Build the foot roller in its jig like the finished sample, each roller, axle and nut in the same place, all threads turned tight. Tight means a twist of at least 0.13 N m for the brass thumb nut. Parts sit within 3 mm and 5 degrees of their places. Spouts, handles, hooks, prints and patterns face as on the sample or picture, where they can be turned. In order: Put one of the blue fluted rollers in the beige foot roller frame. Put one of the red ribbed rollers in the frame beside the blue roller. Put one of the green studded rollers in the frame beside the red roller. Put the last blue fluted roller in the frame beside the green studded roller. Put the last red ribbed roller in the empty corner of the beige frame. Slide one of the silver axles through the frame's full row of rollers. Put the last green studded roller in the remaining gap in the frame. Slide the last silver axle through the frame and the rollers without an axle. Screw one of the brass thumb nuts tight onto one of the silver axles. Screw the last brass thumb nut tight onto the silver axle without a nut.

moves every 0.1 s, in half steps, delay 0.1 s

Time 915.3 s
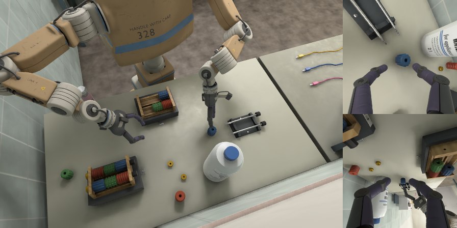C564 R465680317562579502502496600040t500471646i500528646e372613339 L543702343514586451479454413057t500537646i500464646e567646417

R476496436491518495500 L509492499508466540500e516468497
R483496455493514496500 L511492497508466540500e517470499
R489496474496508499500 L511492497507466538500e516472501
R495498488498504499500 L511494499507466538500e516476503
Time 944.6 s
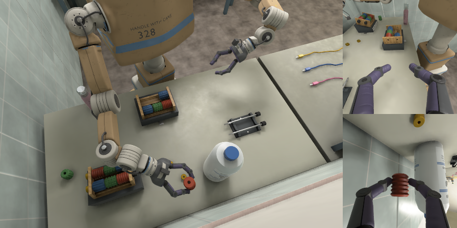C564 R511683273585547475528499596034t500475646i500526646e433660341 L547680400421554473468500595041t500529646i500472647e601641474

R502484532498478493500
R502490520499488496500
hold
hold
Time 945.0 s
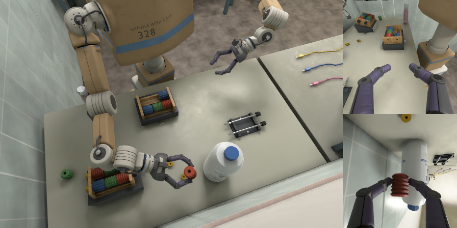C564 R512680280590542489512500599034t500475646i500526646e431656338 L547680400421555473468500595041t500529646i500472647e601641474

hold
hold
hold
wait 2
B500504496
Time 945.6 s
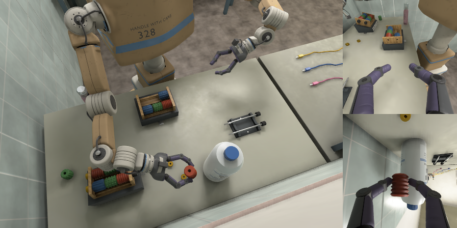C564 R512680280590542489512500599034t500475646i500526646e431656338 L547680400421555473468500595041t500529646i500472647e601641474

B502515483
R500494506 B505530466
B507543452
B507550444
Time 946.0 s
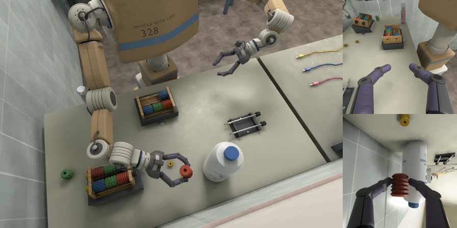C564 R507680282589542481521500598034t500475646i500526646e433656347 L554680398419555481477500597041t500529646i500472647e615641467

B507550444
B507544450
B506535461
B503520478
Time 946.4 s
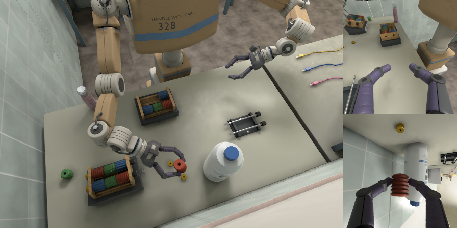C564 R502679286585542469535500594034t500475646i500526646e436656359 L564680394416554492491500600041t500529646i500472647e632641455

hold
hold
hold
hold
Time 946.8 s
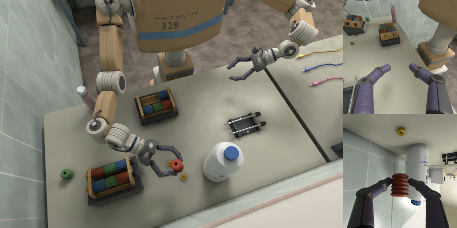C564 R500680286584542467537500593034t500475646i500526646e437656362 L565679393417555494493500600041t500529646i500472647e637641451

hold
hold
hold
hold
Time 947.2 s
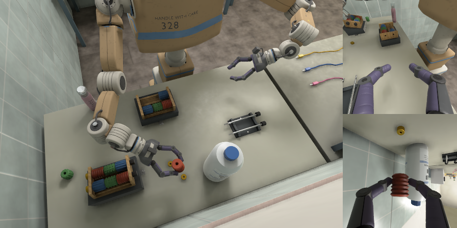C564 R501679286584542467537500593034t500475646i500526646e437656362 L565680393416554494493500600041t500529646i500472647e637641451

R494490513500498506500
R490484524500498515500
R482474536498496525500e482496498
R477466547498494533500e440476490
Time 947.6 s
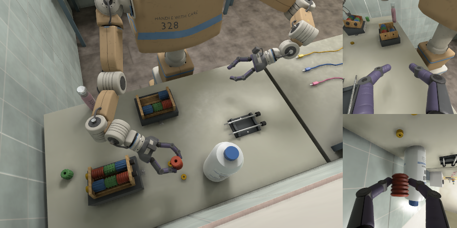C564 R499678289581549467536503593034t500475646i500526646e437657363 L565680393416555494493500600041t500529646i500472647e637641451

R474466563498492539500e409448482
R471472577501488544500e404418478
R468480587504488547500e420390475
R463484591505488552500e440368477
